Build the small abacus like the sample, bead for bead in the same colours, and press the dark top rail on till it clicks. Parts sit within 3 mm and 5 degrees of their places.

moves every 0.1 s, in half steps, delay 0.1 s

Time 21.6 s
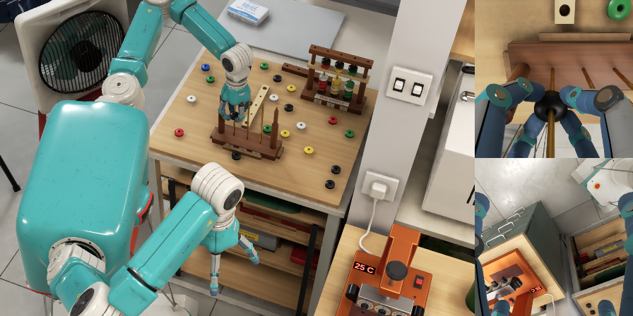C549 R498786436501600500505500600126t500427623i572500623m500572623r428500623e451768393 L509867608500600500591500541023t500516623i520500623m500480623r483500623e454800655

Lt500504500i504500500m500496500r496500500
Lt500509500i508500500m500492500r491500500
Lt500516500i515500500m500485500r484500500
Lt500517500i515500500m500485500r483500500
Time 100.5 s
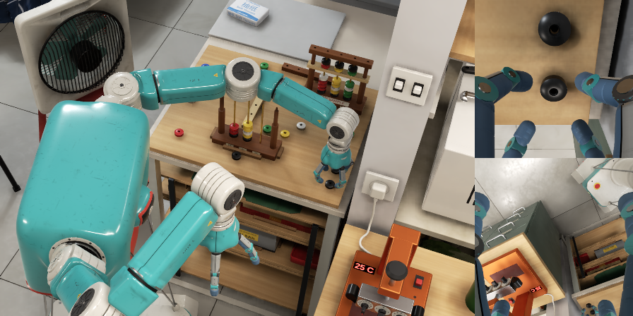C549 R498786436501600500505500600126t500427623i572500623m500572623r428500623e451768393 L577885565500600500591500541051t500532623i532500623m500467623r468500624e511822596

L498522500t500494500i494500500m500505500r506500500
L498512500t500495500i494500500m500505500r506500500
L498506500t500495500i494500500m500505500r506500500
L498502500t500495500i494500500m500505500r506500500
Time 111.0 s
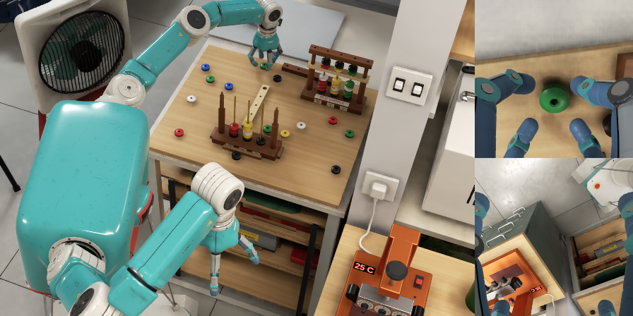C549 R498786436501600500505500600126t500427623i572500623m500572623r428500623e451768393 L533890690500600500596500529043t500527623i529500623m500471623r471500623e474820650

L500508500t500494500i495500500m500505500
L498504500t500494500i495500500m500506500r505500500
Lt500494500i495500500m500506500r505500500
L498498500t500495500i495500500m500506500r505500500
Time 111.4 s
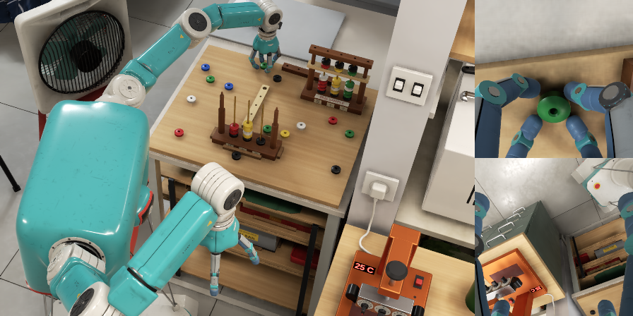C549 R498786436501600500505500600126t500427623i572500623m500572623r428500623e451768393 L533892690500600500596500529030t500520623i524500623m500477623r476500623e475822650

Lt500494500i495500500m500506500r505500500
Lt500498500i495500500m500501500r505500500
Lt500500499i495500500m500501499r505500500
Li495500500r505500500
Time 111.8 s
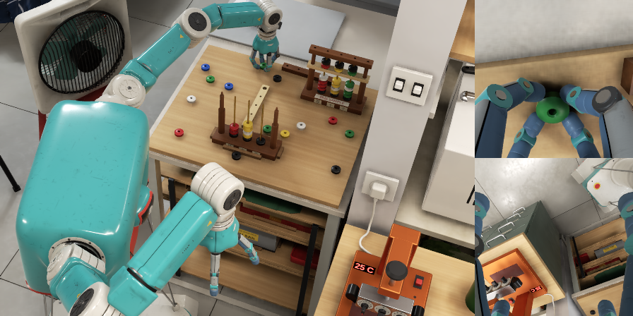C549 R498786436501600500505500600126t500427623i572500623m500572623r428500623e451768393 L533892690500600500596500529024t500517624i519500623m500479624r481500623e475822650

L498494500t500494498i496500498m500507497r504500498
L498482498t500491497i492500496m500512496r508500496
L499468490
L498452482i492500496r508500496
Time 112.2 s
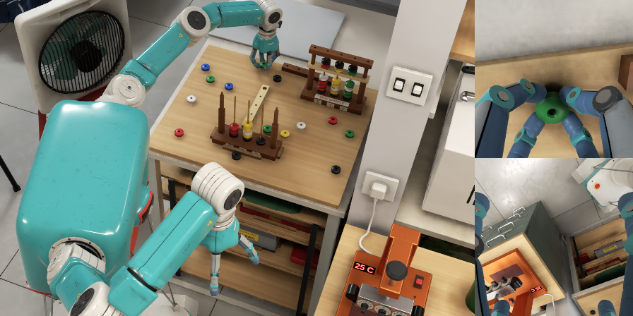C549 R498786436501600500505500600126t500427623i572500623m500572623r428500623e451768393 L533890690500600500596500529022t500515623i518500623m500480623r482500623e474821650

L496442465500498500500
L493440441
L494440425498498500500
L495442417498496500500
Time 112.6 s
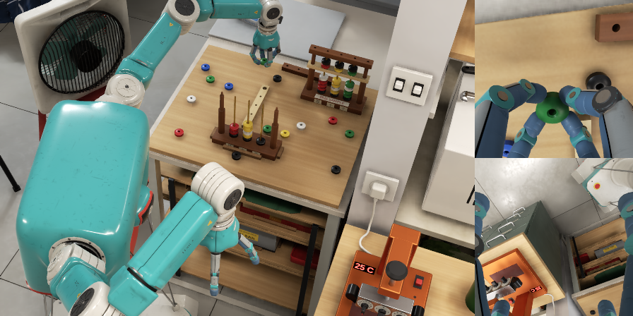C549 R498786436501600500505500600126t500427623i572500623m500572623r428500623e451768393 L533878680500600500595500530022t500515623i518500623m500480624r482500623e467812653

L493444412500496500500
L493444412500496500500
L493444412
L495444413498496502500
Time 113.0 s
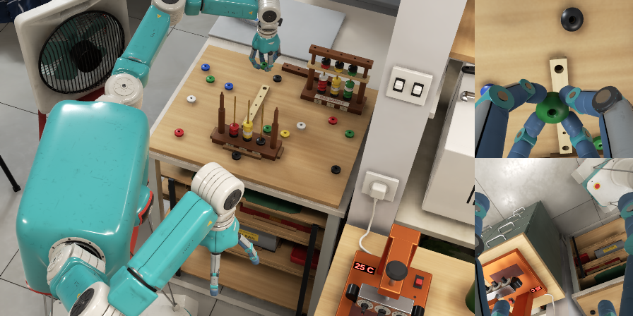C549 R498786436501600500505500600126t500427623i572500623m500572623r428500623e451768393 L531866661501600500595499533022t500515623i518500623m500480624r482500623e459805654

L495444413500496502500
L495444413500496500500
L493444412498496500500
L493444414498496500500e511480489
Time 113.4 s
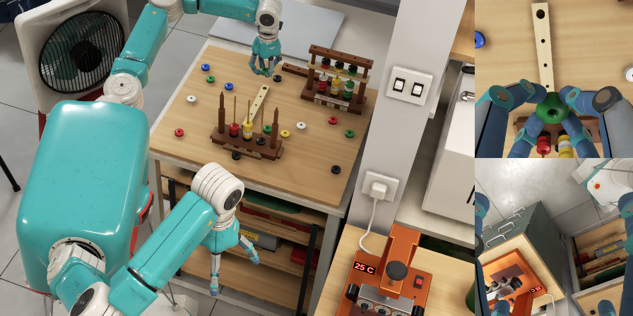C549 R498786436501600500505500600126t500427623i572500623m500572623r428500623e451768393 L530854642501600501594499535022t500515623i518500623m500480624r482500623e458802654

L495444415500496500500
L495444413500496500500
L495446413
L495448411498496502500
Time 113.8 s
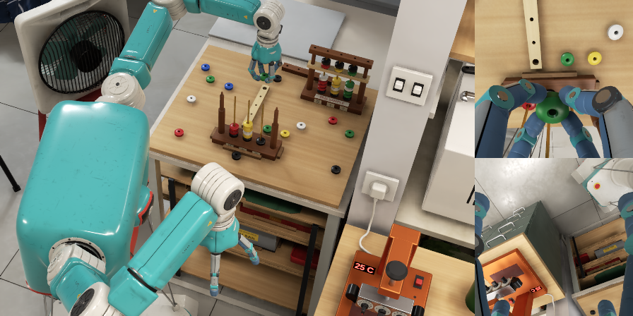C549 R498786436501600500505500600126t500427623i572500623m500572623r428500623e451768393 L529843624501600500592499538022t500515623i518500623m500480624r482500623e461798652

L495460415
L494478423500496500500
L494494439
L496504455
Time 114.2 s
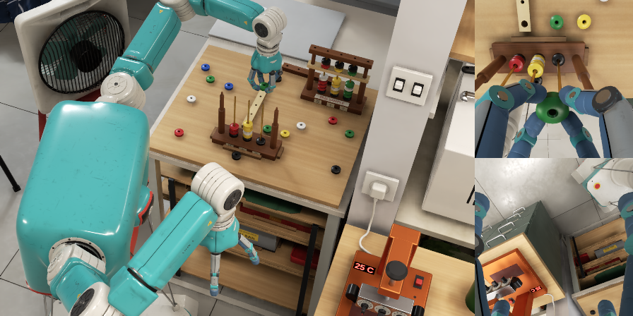C549 R498786436501600500505500600126t500427623i572500623m500572623r428500623e451768393 L528836606500600500591500541022t500515623i518500623m500480624r482500623e468795647

L498504471
hold
hold
hold
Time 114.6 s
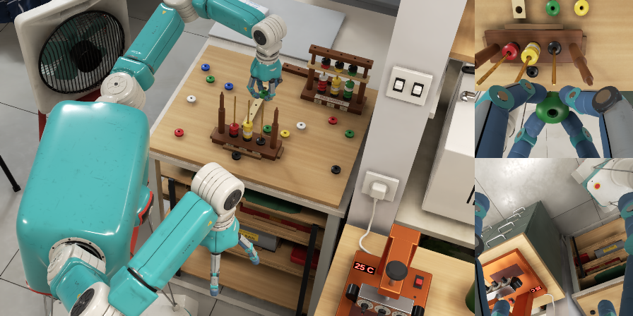C549 R498786436501600500505500600126t500427623i572500623m500572623r428500623e451768393 L528837601500600500591500541022t500515623i518500623m500480624r482500623e471795645

hold
hold
L500500502
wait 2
L498498500
hold
L498500500
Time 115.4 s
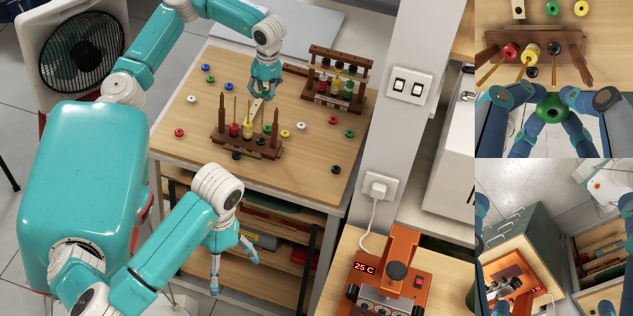C549 R498786436501600500505500600126t500427623i572500623m500572623r428500623e451768393 L528838601500600500591500541022t500515623i518500623m500480624r482500623e471795646

L500516500
L500530500
L498532500
L498524500
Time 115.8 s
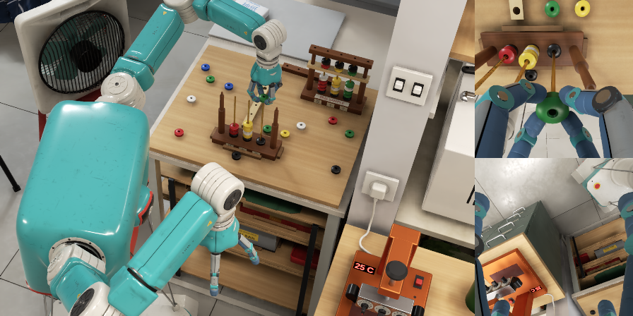C549 R498786436501600500505500600126t500427623i572500623m500572623r428500623e451768393 L528842601500600500591500541022t500515623i518500623m500480624r482500623e471796646

L498518500
L500516500e498496500
L498524500
L498536500t500494498i491500496m500510496r508500496
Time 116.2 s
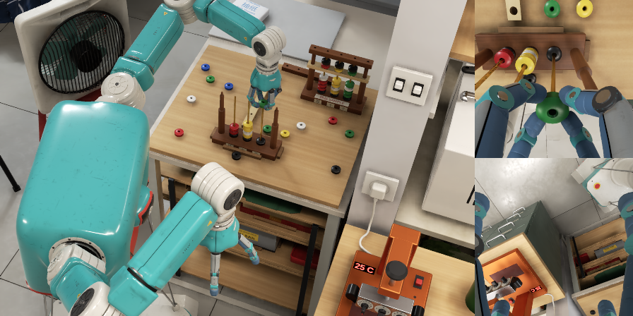C549 R498786436501600500505500600126t500427623i572500623m500572623r428500623e451768393 L528847601500600500591500541022t500515623i518500623m500480624r482500623e471797646

L498560502
L498574500
L498570500
L498556500
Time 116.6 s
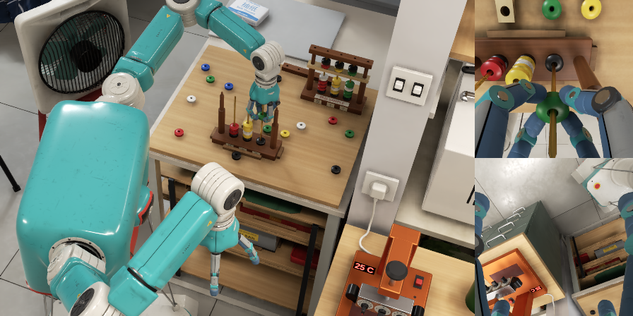C549 R498786436501600500505500600126t500427623i572500623m500572623r428500623e451768393 L528861601500600500591500541022t500516624i518500623m500481624r482500623e471800647

L498530500
hold
hold
hold
hold
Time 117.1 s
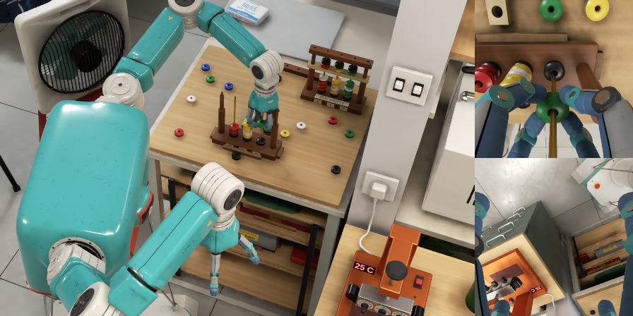C549 R498786436501600500505500600126t500427623i572500623m500572623r428500623e451768393 L528867601500600500591500541022t500516624i518500623m500481624r482500623e472802647

Lt500495498i493500497m500507498r506500498
Lt500498499i498500499m500502499r502500499
Lt500501500i501500500m500499500r499500500
Lt500502500i502500500m500498500r498500500
Lt500503500i503500500m500497500r497500500
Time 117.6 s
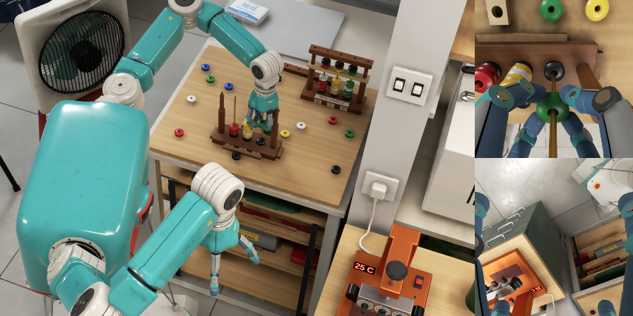C549 R498786436501600500505500600126t500427623i572500623m500572623r428500623e451768393 L528867601500600500591500541024t500516624i518500623m500480624r481500623e472802647

Lt500504500i504500500m500496500r496500500
Lt500513499i512500500m500489499r488500500
Li510500500m500492499r490500500
Lr493500500
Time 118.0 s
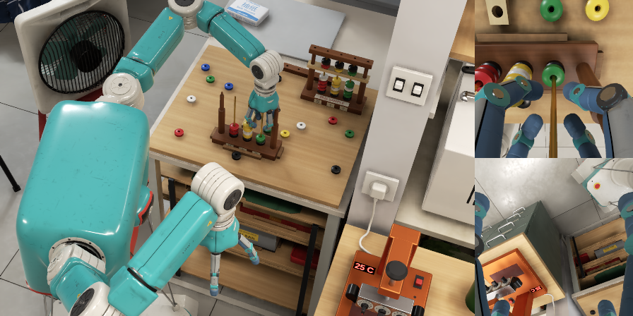C549 R498786436501600500505500600126t500427623i572500623m500572623r428500623e451768393 L528867601500600500591500541033t500522624i523500623m500475624r477500623e472802647

hold
hold
hold
L498496500
L500486500
